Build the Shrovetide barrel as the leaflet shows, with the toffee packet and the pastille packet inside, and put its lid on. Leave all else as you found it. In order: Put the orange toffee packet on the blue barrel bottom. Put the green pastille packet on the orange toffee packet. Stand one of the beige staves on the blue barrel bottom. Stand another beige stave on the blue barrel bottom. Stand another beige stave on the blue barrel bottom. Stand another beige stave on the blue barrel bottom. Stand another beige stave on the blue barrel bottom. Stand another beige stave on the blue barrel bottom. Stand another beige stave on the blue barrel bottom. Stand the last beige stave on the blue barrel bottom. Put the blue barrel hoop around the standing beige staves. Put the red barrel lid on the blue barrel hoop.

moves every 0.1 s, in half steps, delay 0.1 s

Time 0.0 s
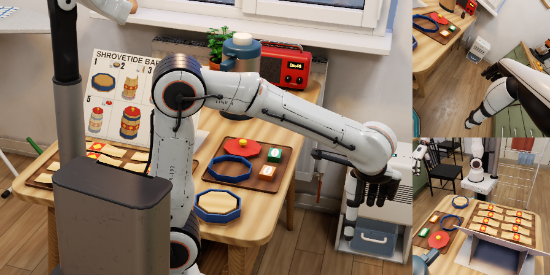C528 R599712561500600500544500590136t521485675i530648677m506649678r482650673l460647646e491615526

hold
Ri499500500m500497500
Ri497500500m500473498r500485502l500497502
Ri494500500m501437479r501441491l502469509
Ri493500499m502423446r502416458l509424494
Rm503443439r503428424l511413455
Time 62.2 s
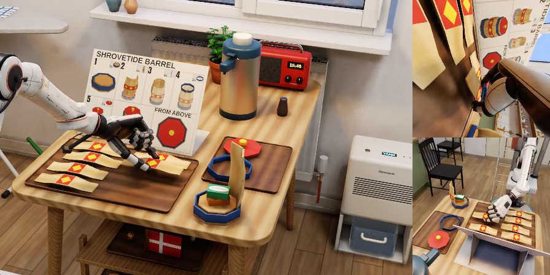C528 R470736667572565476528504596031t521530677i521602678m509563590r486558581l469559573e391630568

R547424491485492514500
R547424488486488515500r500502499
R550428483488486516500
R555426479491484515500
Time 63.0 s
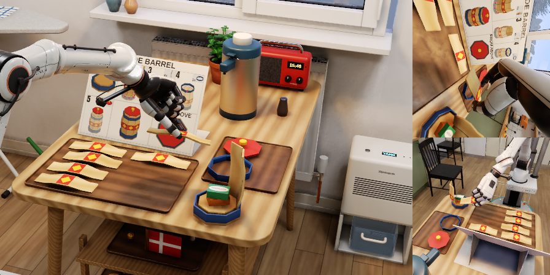C528 R492705660563575478505524597032t521530677i521602678m509564589r486561580l469559573e399626556

R567432447507478516500
R570434437511480516500
R571440428514482515500
R569452420517486515500
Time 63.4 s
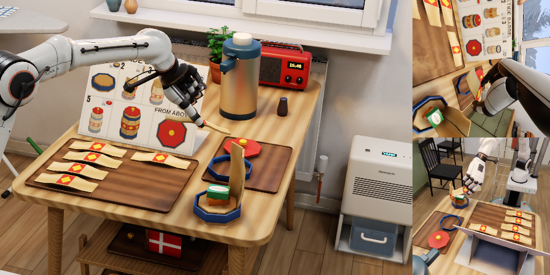C528 R507691649557582493486518597032t521530677i521602678m509564589r486561580l469559573e406625549

R567464412518494516500
R565476404520502517500
R563486400521512520500
R560498401519522526500
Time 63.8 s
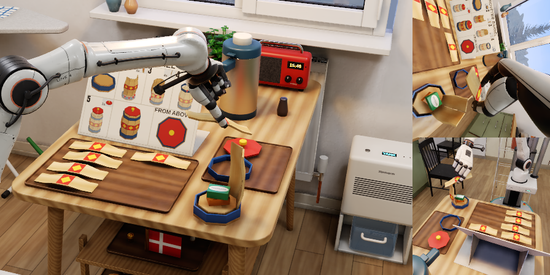C528 R521684631548588507482502598032t521530677i521602678m509564589r486561580l469559573e412625541

R559508402517530529500
R554516411515538533500
R549522422515542537500
R543526437514542539500
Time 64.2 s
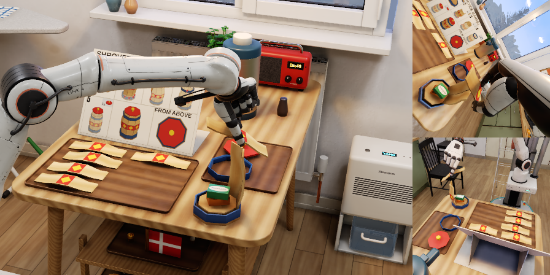C528 R532687611528595511507486599032t521530677i521602678m509564589r486561580l469559573e420628536

R538534446514542539500
R528538458516540540500
R523542465517538541500
R518546474517534541500
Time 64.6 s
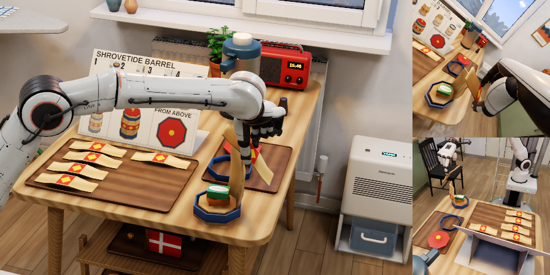C528 R539695601502598519542482589032t521530677i521602678m509564589r486561580l469559573e429634533

R511550481519532542500
R502552489520532545500
R496554495521530546500
R488552504521526543500
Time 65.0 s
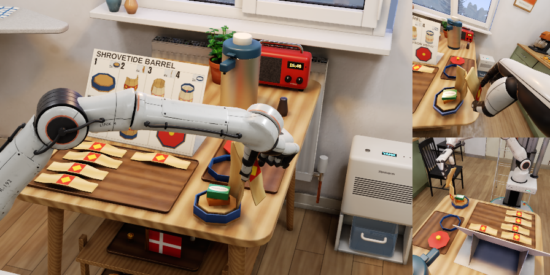C528 R539706598476590536567489573032t521530677i521602678m509564589r486561580l469559573e436639531

R483548509518522539500
R475540518512516526500
R473530526505508510500
R478514522502502504500
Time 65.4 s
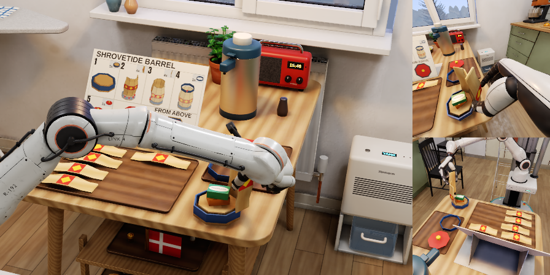C528 R535715602461577550578500562032t521530677i521602678m509564589r486561580l469559573e437641531

R491502506500500500500
Rt500515497
hold
hold
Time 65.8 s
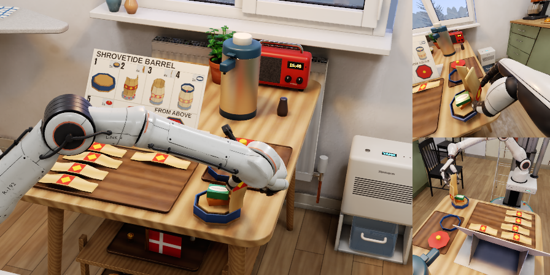C528 R533716604461577551579500562032t521530677i521602678m509564589r486561580l469559573e437640531

hold
R497498501
hold
R497498501
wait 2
R496498502502500501500
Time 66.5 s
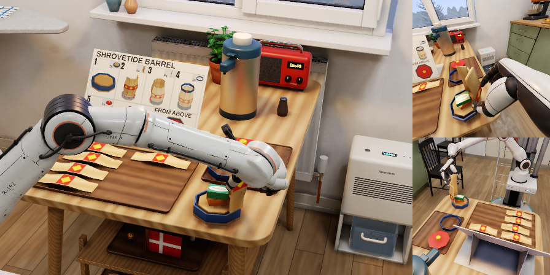C528 R533716604461577550579500562032t520530676i521602678m509564589r486561580l469559573e437640532

R495500504504502505500
R494504506506502506500
R491504506
R491504506
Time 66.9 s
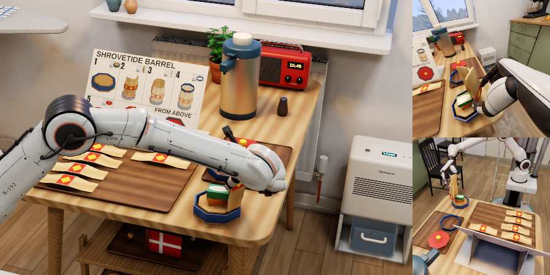C528 R532717606459574553579500561032t520530676i521602678m509564589r486561580l469559573e437641532

R492502505
R495504504
R495504504
R496506502
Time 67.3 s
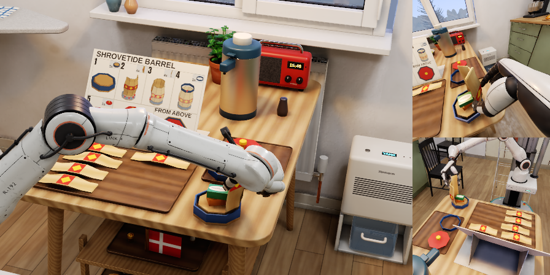C528 R531718607459574553579500561032t520530676i521602678m509564589r486561580l469559573e437641532

R497504501
R498504499
R498504499
R498504499
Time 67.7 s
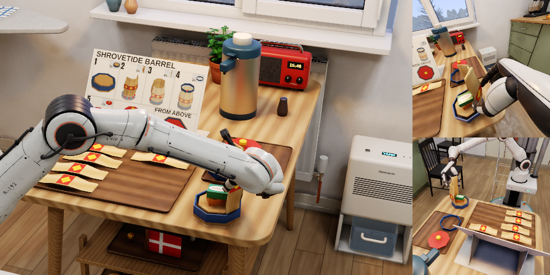C528 R531720607459574553579500561032t520530676i521602678m509564589r486561580l469559573e437641532

R498502499
R497502498
R498504499
R497504501
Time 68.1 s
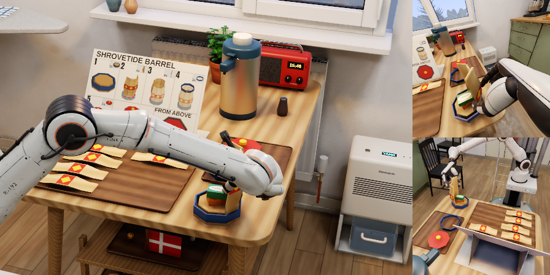C528 R531721607459574553579500561032t520530676i521602678m509564589r486561580l469559573e438641532

R497504501
R498504499
R498506499
R498506499
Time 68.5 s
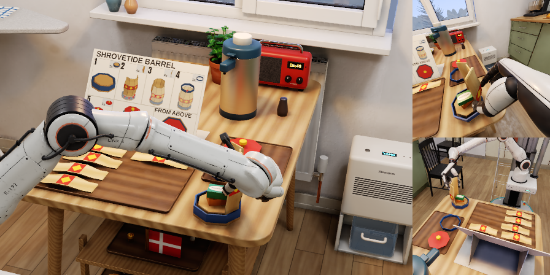C528 R531723607459574553579500561032t520530676i521602678m509564589r486561580l469559573e438642532

R498506499
R498506499
R498504499
hold
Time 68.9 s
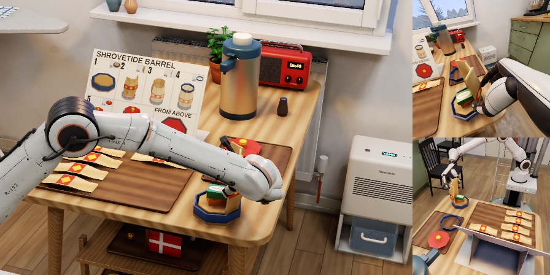C528 R531724607459574553579500561032t520530676i521602678m509564589r486561580l469559573e439642532

hold
R497500501t501513498i502488498
R497504501t501505499i501495499
R498504499t500499500i500501500
R501500494t500499500
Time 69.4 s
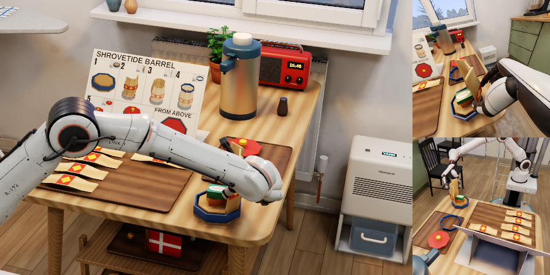C528 R531725607459574553579500561033t520529676i521603678m509564589r486561580l469559573e439643533

R512488479t500498500i500502500
R524472463503502499500t500498500i500502500
R521440457507504497500t500497500i500504500m500499503r500499502l500499502
R506414459509506494500t501498500m500498509r500496505l501497504
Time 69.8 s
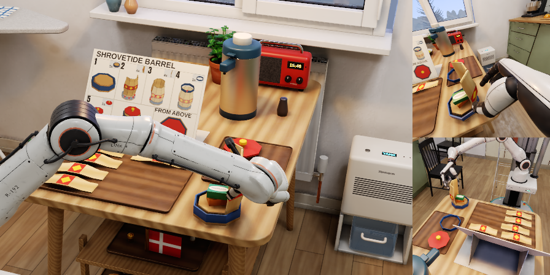C528 R535719600460573555580498560037t520526677i521606678m509564590r486561580l469559573e439642529

R487394471510508492500m500497511r500497509l501497508
R472396485512506491500m500499510r500499506l501499505
R452408511514500492500m500500507r500500504l500499503
R435424533513496494500m500500505r500500503l500500502
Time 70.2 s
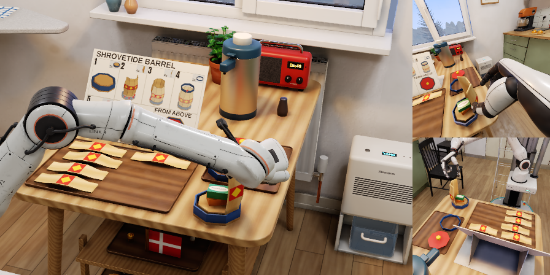C528 R530697598468570563582487556038t521526676i521607678m509562602r486558588l469556580e427632526

R425448555511492497500l500500502
R418466567510488499500r500500503l501500502
R417484571507486500500r500500503l501500502
R418494574506486501500l501500502
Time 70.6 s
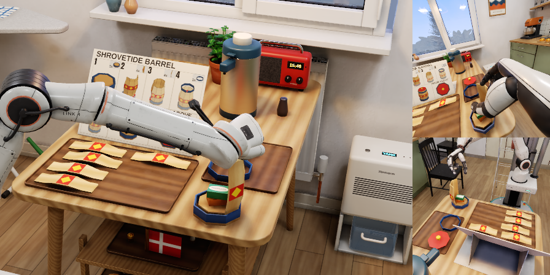C528 R514689611465567566578481560038t521526676i521608678m509561605r486558592l470556582e416625529

R417500576504484500500r500499502l500500502
R416506573504482500500
R415508570504482500500
R413512571503484499500
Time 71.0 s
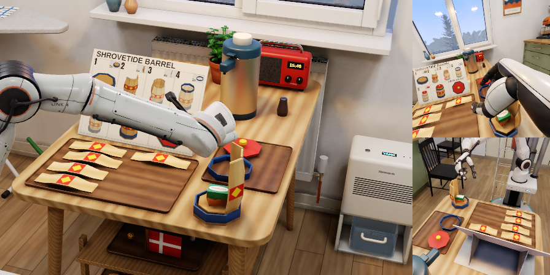C528 R495690627457565563570479568038t521526676i521608678m509561605r486557594l469556584e410623532

R410514567501484498500
R409520562498482499500
R409524557498482499500
R408530552498482499500
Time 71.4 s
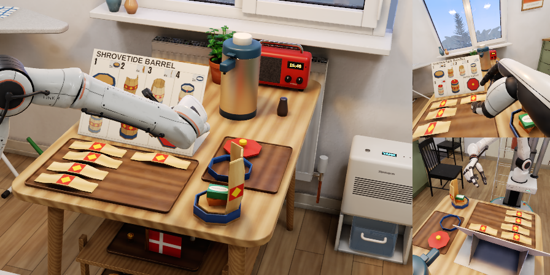C528 R475695641451566557560479577038t521526676i521608678m509561605r486557594l469556584e405621536

R409538543497484501500
R406544539495484501500
R405548534493486500500
R405548527491486499500
